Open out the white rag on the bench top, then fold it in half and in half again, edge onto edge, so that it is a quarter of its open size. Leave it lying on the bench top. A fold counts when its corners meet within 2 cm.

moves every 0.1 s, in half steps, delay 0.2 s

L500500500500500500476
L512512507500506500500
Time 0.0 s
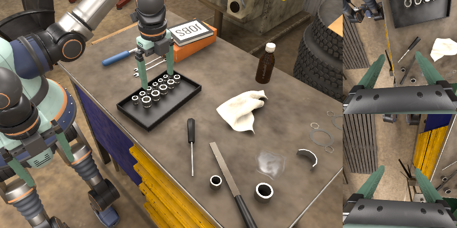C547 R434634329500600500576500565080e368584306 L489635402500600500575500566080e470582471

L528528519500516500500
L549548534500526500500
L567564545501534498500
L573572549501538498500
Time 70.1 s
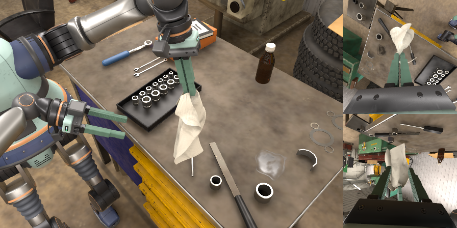C547 R468643367593538501499501600044e380627304 L511618370520597486405523523003e486593441

hold
hold
hold
hold
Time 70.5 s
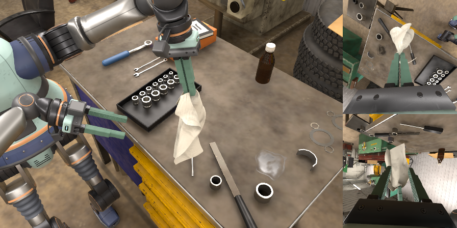C547 R468643367593538501499501600044e380627304 L511618370520597486405523523003e486593441

hold
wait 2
R506496500504502498490 L496500496500504500500
R512494501508504495500 L489500491500512500500
R522488502512508493500 L481500481500522500500
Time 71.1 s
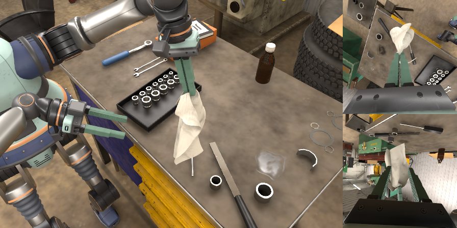C547 R469643367593538501499500600044e380627304 L511618370520597486405523523003e486593441

R530484504515510491500 L474500474500530500500
R535482505519510488500e517506519 L472500470500536500500
R537480505519512488500e521460516 L470500470500538500500
R537478507519512486500e523408518 L468500470500538500500
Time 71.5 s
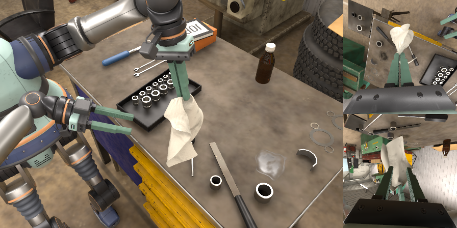C547 R474641367595532499505490599034e382630306 L506618366517597483411523540003e486593439

R537478507519512486500e522388526 L468500470498538500500
R534482503519510488500e519404535 L470500470498536500500
R532484502517510491500e515430535 L474500474500534500500
R524486502513508493500e512456529 L478498480500526502500
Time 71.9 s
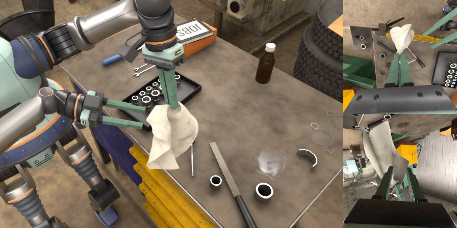C547 R482636369597523494512476596034e387614311 L499618359512597479426523564003e487592436

R516490503510506495500e510476521 L485500487500518500500
Re505492510 L494500494
R502498500
hold
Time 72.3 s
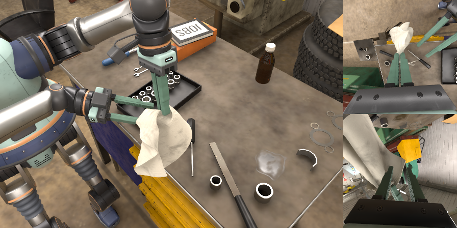C547 R487634369598519491516467593034e389604317 L495618355508597477438522575003e486592433

hold
hold
hold
hold
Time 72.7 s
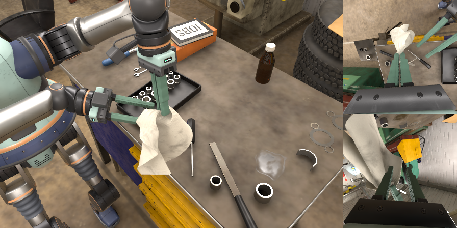C547 R487634369598520491516467593034e390604318 L495618355508597477438523575003e486592433

hold
hold
hold
hold
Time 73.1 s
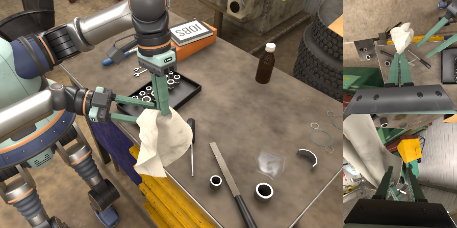C547 R487634369598520491516467593034e390604318 L495618355508597477438522575003e486592433

hold
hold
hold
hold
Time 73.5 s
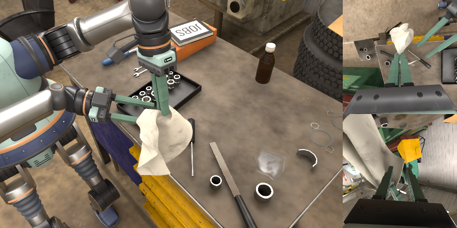C547 R487634369598520491516467593034e390604318 L495618355508597477438523575003e486592433

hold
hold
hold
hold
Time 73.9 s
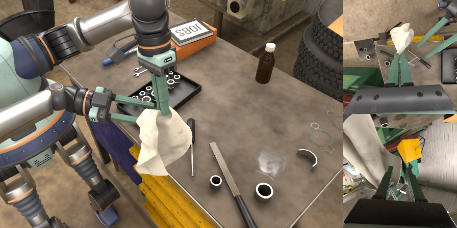C547 R487634369598520491516467593034e390604318 L495618355508597477438523575003e486592433

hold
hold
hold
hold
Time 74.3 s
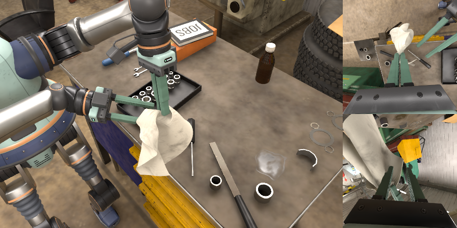C547 R487634369598520491516467593034e390604318 L495618355508597477438523575003e486592433

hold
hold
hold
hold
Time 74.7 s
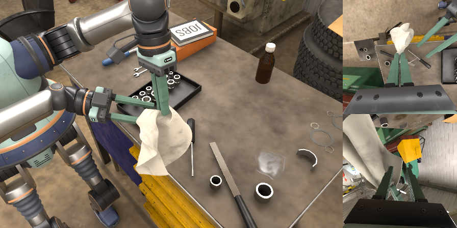C547 R487634369598520491516467593034e390604318 L495618355508597477438522575003e486592433

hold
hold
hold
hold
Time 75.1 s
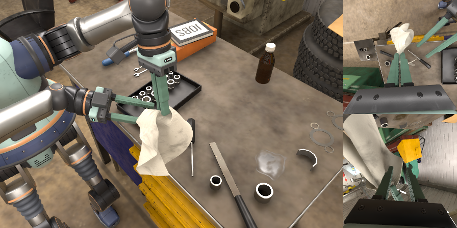C547 R487634369598520491516467593034e390604318 L495618355508597477438522575003e486592433

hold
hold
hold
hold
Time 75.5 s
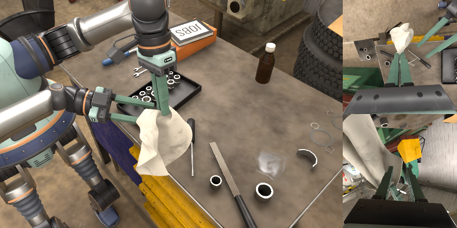C547 R487634369598520491516467593034e390604318 L495618355508597477438522575003e486592433

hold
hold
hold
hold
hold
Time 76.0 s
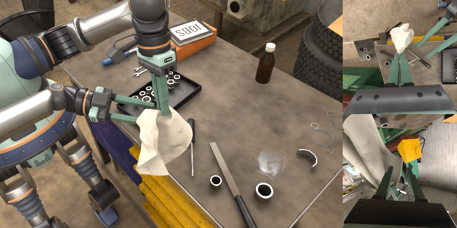C547 R487634369598520491516467593034e390604318 L495618355508597477438523575003e486592433

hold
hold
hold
R514502503
R529506508
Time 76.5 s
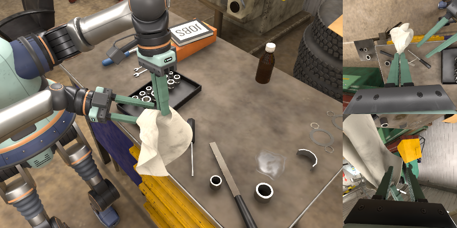C547 R487634369598520491516467593034e390604318 L495618355508597477438522575003e486592433

R545510507
R552510502500500500496
R546510500
R536508499500500500484
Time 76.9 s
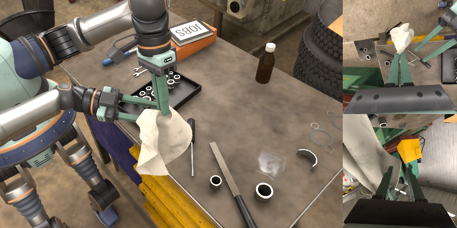C547 R493635370598520491516467593034e392605321 L495618355508597477438523575003e486592433

R524504498
R512502497
hold
hold
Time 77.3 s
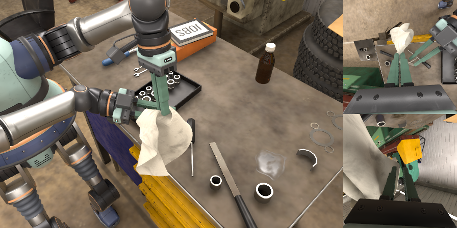C547 R501636370598520491516467593016e395608325 L495618355508597477438523575003e486592433

R500500502502500500484
hold
hold
hold
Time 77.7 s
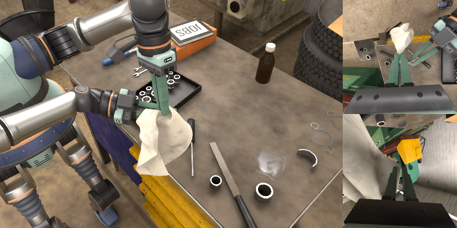C547 R501637370598520491516466593007e395608325 L495618355508597477438523575003e486592433

hold
hold
hold
hold
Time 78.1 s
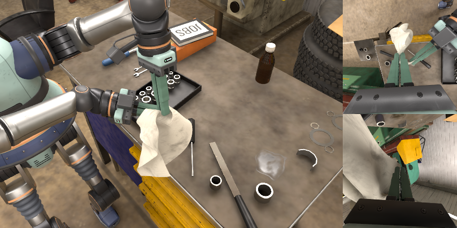C547 R501637370598520491516466593002e395608325 L495618355508597477438522575003e486592433

hold
hold
hold
hold
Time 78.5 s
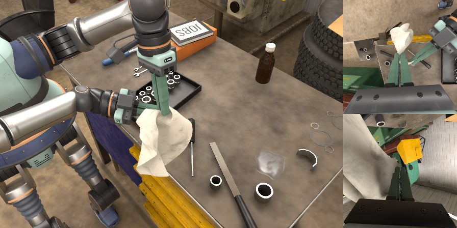C547 R501637370598520491516466593002e395608325 L495618355508597477438522575003e486592433

hold
hold
R500496498498498500500 L502496500
R500484496490496507500 L510484499
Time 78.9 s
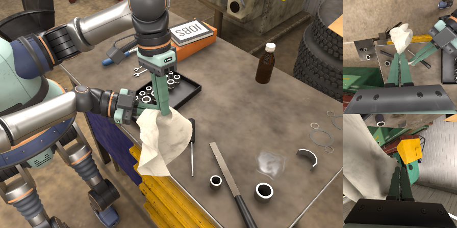C547 R501637370598520491516466593002e395608325 L495618355508597477438522575003e486592433

R497468492481492514500e486440503 L522468500
R497444486468488523500 L540450505500500502500
R497428482458482531500 L557438508
R499426486456478531500 L563450511498508496500
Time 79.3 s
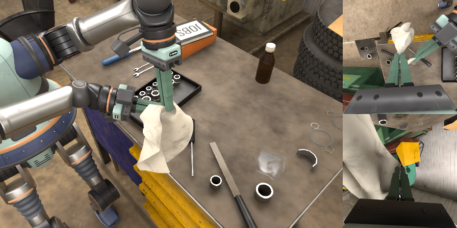C547 R501632369596526493513477596002e394602325 L499613355508597478438522575003e486591431

R497436488456476525500 L566468517497518492500
R497446488458474523500 L566478521497522490533
R499450488458474523500 L562486527497528488500
R497456490460474521500 L555494536497536488500
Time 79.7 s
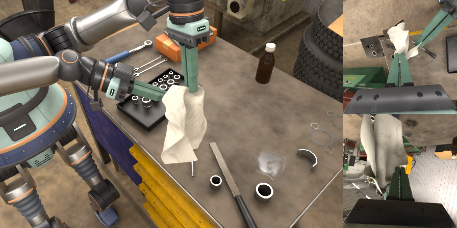C547 R501617365590543496499511599002e387581331 L513603358508597476445524580004e483587426

R498474496469480516500 L537502543497538490500e506504530
R500488498479486512500 L520510549497538490517e510512551
R500498500488492505500 L508520558495542486500
R500500500494496502500 L505530568491550485500
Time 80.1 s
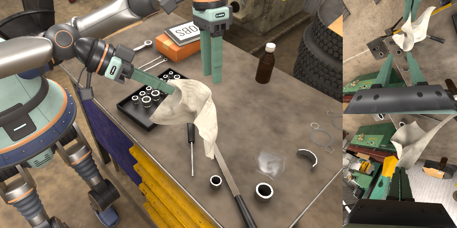C547 R501608363584555498480534592002e386578333 L523602366508596472469529591040e484587429

R500500498 L508544580485560481500
L511552587478566478500
L509560592474570474500
L503564590470570470500
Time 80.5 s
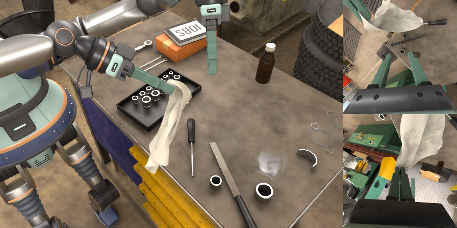C547 R501608363583556498477537590002e387579334 L524610382507592461511538592044e487597448

L493568585463566467500
L484566575461558465500
L475566566459552461500e417566599
L468568553459546457500e414564585
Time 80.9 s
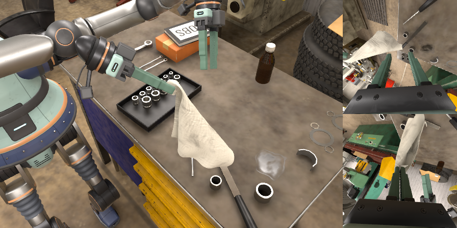C547 R501608363583556498477537590002e386579334 L524625400500578438561549562044e480615474

L463572539462540451500e411566569
L458574525466534446500
L455574514468530444500
L458568505472526444500
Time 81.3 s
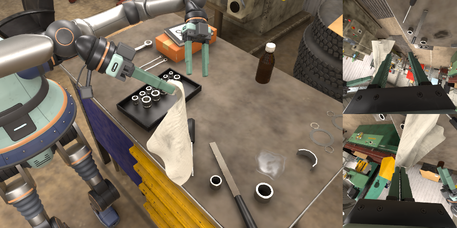C547 R501608363583556498477537590002e387579334 L516640410499556417591536523044e462629493

L468552500479520456500
L478536498486512471500
L488516499495506486500
hold
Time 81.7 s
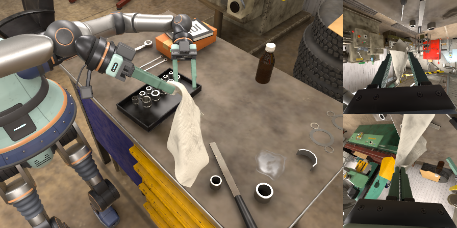C547 R501608363583556498477537590002e387579334 L508653411501538408600504503044e446642499

L500500500
hold
hold
hold
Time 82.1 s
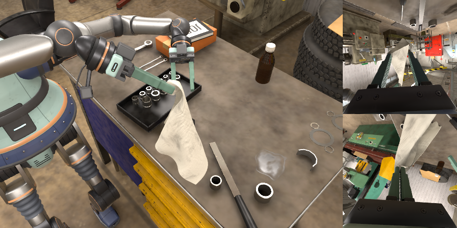C547 R501608363583556498477537590002e386579334 L507654411501537407600500501044e443645499

hold
hold
hold
hold
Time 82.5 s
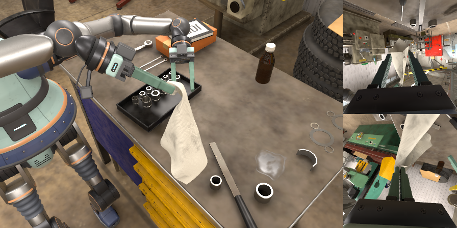C547 R501608363583556498477537590002e386579334 L507654411501538407600500501044e444645499

hold
hold
hold
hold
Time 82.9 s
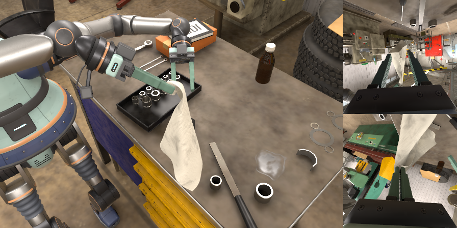C547 R501608363583556498477537590002e386579334 L507654411501538407600500501044e444645499

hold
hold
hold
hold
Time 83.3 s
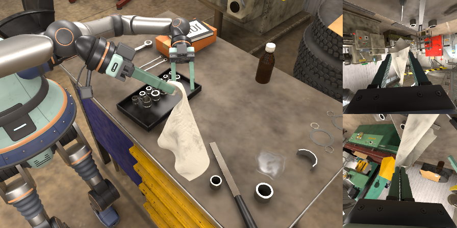C547 R501608363583556498477537590002e386579334 L507654411501538407600500501044e444644499

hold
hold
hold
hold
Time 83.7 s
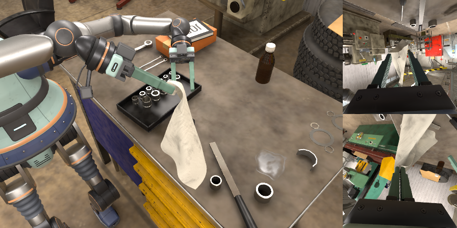C547 R501608363583556498477537590002e386579334 L507654411501538407600500501044e444644499

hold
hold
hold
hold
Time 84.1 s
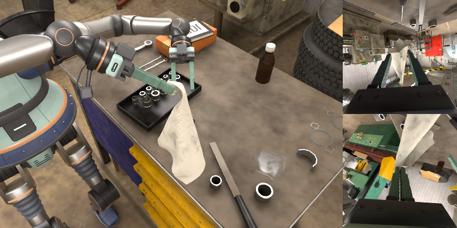C547 R501608363583556498477537590002e386579334 L507654411501538407600500501044e444645499

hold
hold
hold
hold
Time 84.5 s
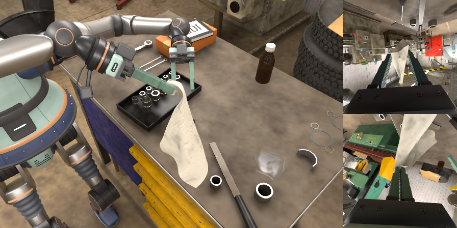C547 R501608363583556498477537590002e386579334 L507654411501538407600500501044e444645499

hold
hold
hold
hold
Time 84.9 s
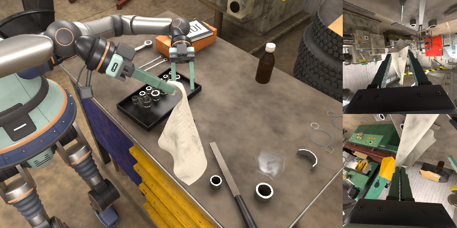C547 R501608363583556498477537590002e386579334 L507654411501538407600500501044e444645499

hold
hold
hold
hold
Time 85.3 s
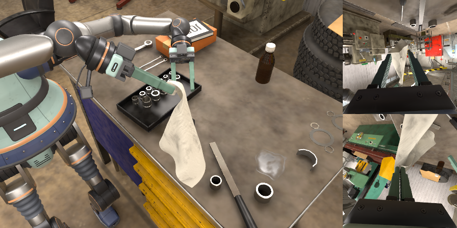C547 R501608363583556498477537590002e386579334 L507654411501538407600500501044e444645499

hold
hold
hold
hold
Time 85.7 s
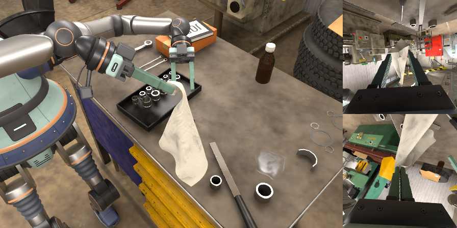C547 R501608363583556498477537590002e386579334 L507654411501538407600500501044e444645499

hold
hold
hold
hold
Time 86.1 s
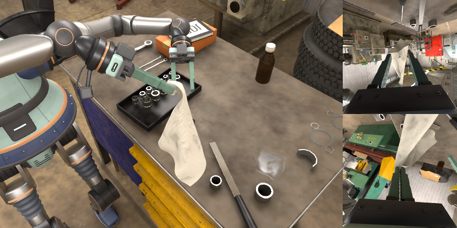C547 R501608363583556498477537590002e386579334 L507654411501538407600500501044e444645499

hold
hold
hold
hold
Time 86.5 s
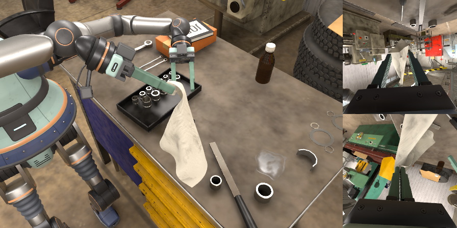C547 R501608363583556498477537590002e386579334 L507654411501538407600500501044e444645499

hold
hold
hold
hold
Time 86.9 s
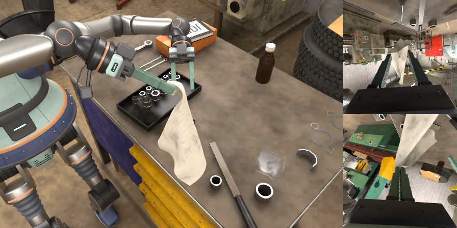C547 R501608363583556498477537590002e386579334 L507654411501538407600500501044e444645499

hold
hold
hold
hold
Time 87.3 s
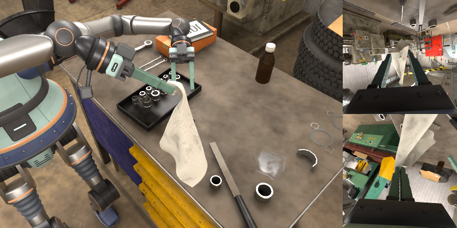C547 R501608363583556498477537590002e386579334 L507654411501538407600500501044e444645499

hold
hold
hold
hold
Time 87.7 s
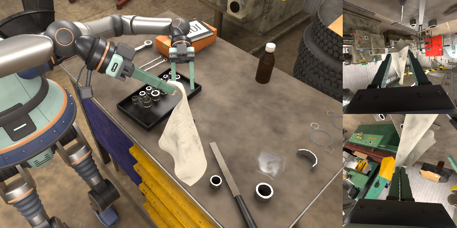C547 R501608363583556498477537590002e386579334 L507654411501538407600500501044e444645499

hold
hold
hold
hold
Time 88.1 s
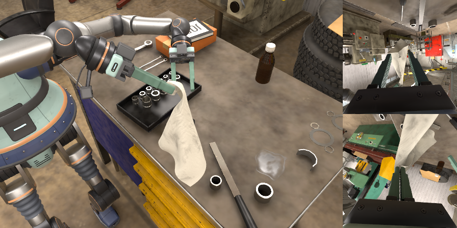C547 R501608363583556498477537590002e386579334 L507654411501538407600500501044e444645499

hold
L499496492500500500492
L500490480
L499482464
L498476450
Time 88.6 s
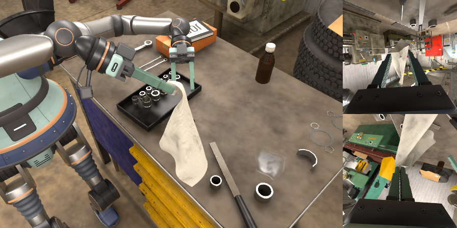C547 R501608363583556498477537590002e386579334 L507654410501537407600500501040e444644499

L498472442
L498470442
L498470442
L498472446
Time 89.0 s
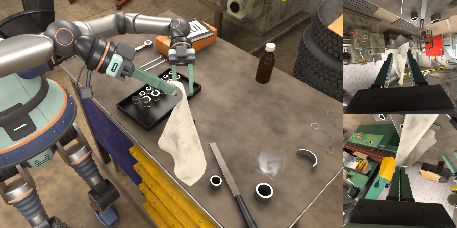C547 R501608363583556498477537590002e386579334 L506649400501538407600500501036e449641498

L497480460
L498486474
L499494488
hold
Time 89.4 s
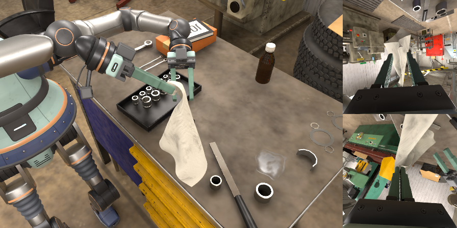C547 R501608363583556498477537590002e386579334 L506643389501538407600500501036e456636495

L500500500
hold
hold
hold
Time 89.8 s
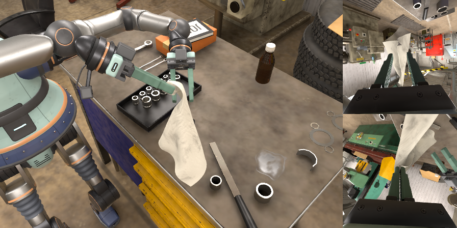C547 R501608363583556498477537590002e386579334 L506642388501538407600500501036e457636495

L497502484500500500494e508504493
L493506466500500500488
L492510454
L496514452500500500490
L499514456
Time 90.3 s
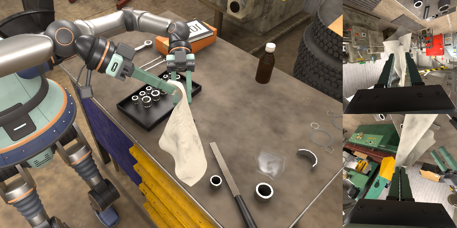C547 R501608363583556498477537590002e386579334 L505643384501537407600500501024e459636494

L502512468500500500494
L501508484
L500506494
L500508502
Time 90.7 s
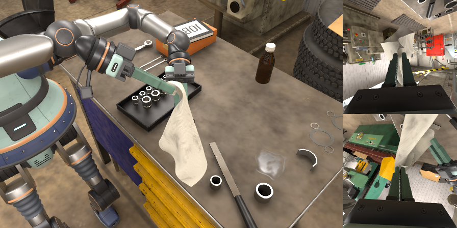C547 R501608363583556498477537590002e386579334 L504646375501538407600500501008e465631491

L500512506
L501516508
L501518508
L501518508
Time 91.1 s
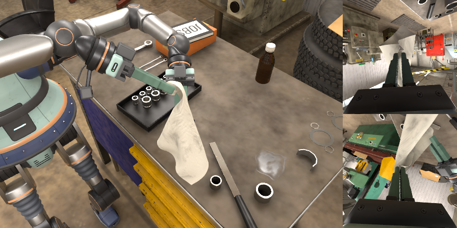C547 R501608363583556498477537590002e387579334 L504648375501538407600500501008e465631491

L500516506
L500514506
L500512506
hold
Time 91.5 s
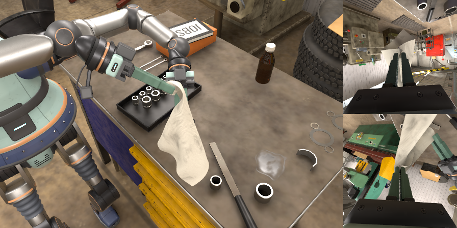C547 R501608363583556498477537590002e386579334 L504651377501537407600500501008e463632491

L498502502
hold
L500500500
hold
